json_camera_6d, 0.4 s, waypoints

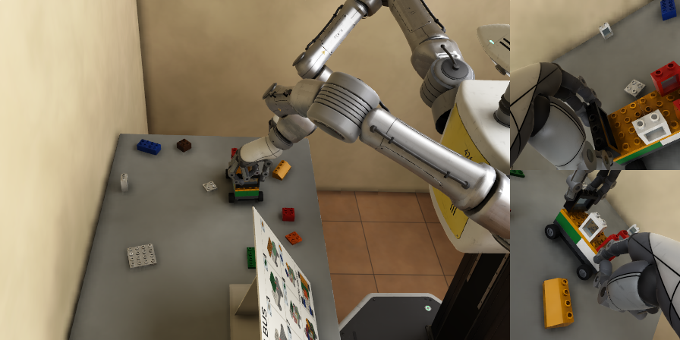R 72 -55 1606, -19 75 63, -85 19 -49, 0, tips 27 86 102, 31 119 131, 5 43 70, -11 41 63. L -13 20 1458, -7 71 70, 98 -8 18, 48, tips 14 -20 134, 27 -93 135, 7 -75 135, -11 -47 60. Base. Camera 1076, 6 -75 -66
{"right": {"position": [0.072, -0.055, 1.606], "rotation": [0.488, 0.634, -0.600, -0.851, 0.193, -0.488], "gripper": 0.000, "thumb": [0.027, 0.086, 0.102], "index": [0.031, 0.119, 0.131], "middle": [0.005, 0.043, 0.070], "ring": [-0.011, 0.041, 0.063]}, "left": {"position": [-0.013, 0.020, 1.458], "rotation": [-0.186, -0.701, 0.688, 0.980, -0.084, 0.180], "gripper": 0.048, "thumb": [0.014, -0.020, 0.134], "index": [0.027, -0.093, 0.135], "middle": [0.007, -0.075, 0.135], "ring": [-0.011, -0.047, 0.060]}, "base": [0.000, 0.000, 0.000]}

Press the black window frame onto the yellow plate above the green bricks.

{"right": {"position": [0.060, -0.037, 1.618], "rotation": [0.488, 0.634, -0.600, -0.851, 0.193, -0.488], "gripper": 0.000, "thumb": [0.027, 0.086, 0.102], "index": [0.031, 0.119, 0.131], "middle": [0.005, 0.043, 0.069], "ring": [-0.011, 0.041, 0.064]}, "left": {"position": [-0.012, 0.021, 1.460], "rotation": [-0.186, -0.706, 0.683, 0.980, -0.084, 0.179], "gripper": 0.032, "thumb": [0.014, -0.049, 0.126], "index": [0.023, -0.065, 0.131], "middle": [0.008, -0.075, 0.134], "ring": [-0.011, -0.047, 0.060]}, "base": [0.000, 0.000, 0.000]}
